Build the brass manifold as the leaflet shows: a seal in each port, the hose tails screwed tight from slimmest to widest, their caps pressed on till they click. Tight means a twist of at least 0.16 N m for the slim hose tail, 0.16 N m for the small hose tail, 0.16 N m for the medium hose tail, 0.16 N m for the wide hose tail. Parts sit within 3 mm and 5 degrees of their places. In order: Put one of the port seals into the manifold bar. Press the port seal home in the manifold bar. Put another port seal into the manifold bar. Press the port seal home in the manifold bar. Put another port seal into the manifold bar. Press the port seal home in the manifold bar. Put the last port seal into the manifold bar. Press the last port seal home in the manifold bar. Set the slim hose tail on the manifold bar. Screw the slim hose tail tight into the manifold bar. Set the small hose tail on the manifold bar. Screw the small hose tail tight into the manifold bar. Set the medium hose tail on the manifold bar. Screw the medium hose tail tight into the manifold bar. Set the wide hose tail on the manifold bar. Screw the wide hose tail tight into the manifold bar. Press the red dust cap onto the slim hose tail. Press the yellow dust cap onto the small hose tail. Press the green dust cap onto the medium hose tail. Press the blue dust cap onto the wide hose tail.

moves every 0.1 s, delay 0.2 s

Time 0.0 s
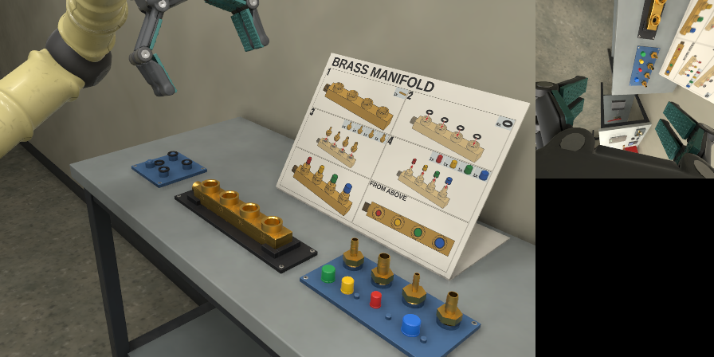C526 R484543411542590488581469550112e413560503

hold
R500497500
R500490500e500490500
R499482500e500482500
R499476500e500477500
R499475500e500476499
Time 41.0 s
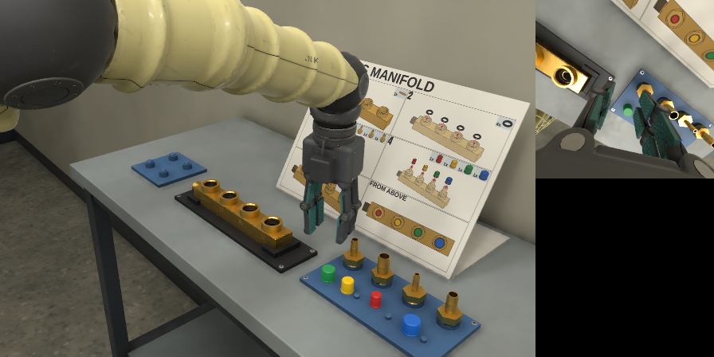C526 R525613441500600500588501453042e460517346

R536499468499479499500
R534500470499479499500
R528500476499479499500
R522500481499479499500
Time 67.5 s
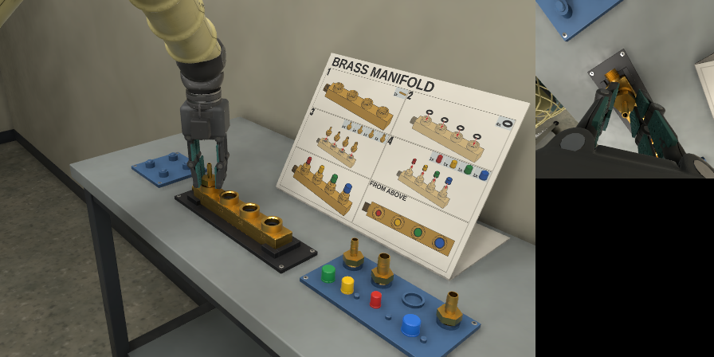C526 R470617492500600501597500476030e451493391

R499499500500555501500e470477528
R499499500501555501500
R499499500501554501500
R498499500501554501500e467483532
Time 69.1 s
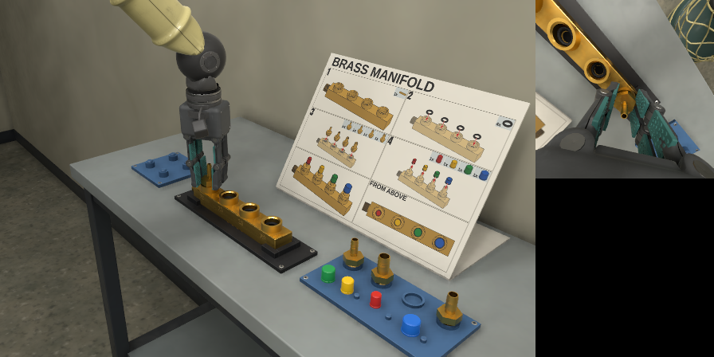C526 R470617492500600500408500540030e396474449

R499499500500510500500
hold
R499499500500502500500
hold
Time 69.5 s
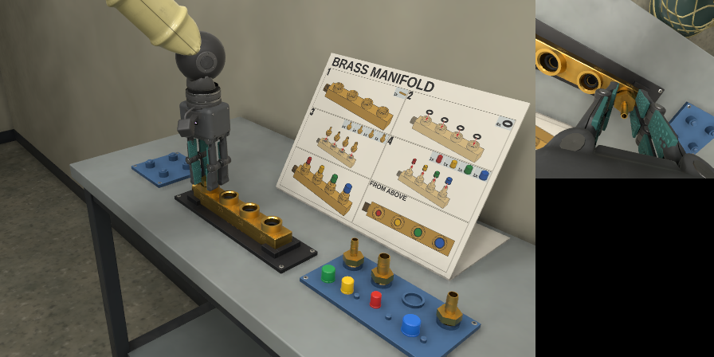C526 R470617492500600500422500563031e389476456

R499499500500501500514
R499499500500501500511
hold
hold
hold
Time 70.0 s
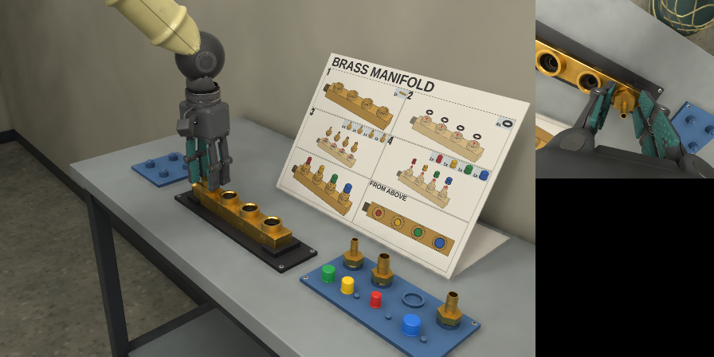C526 R470617492500600500423500564042e389476456

hold
hold
R500489500500498500500
R502478498500494500500
R510472490500481500500e508487471
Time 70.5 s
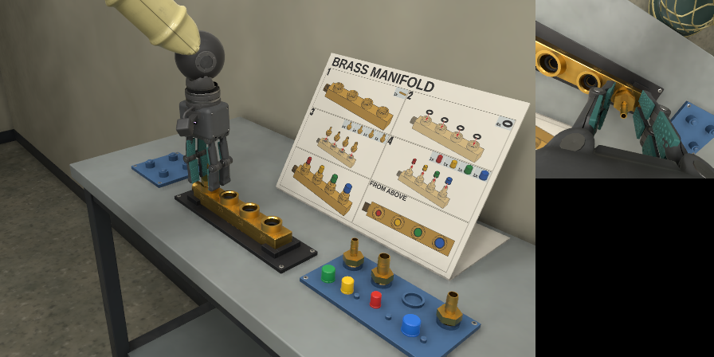C526 R470617492500600500423500564042e389476457

R522475482499467500500e525486457
R534486473499458500500
R539498468499454500500
R539503468499453500500
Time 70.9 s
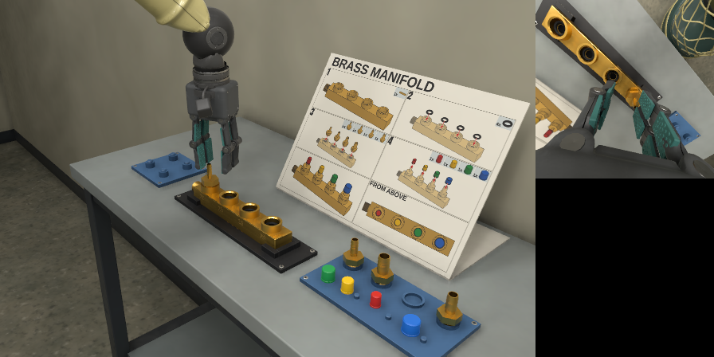C526 R476606487500600500405500532042e392471445

R539505468499453499500e552506445
R540505468500452499500
R540506467500452499500
R540506467499453499500
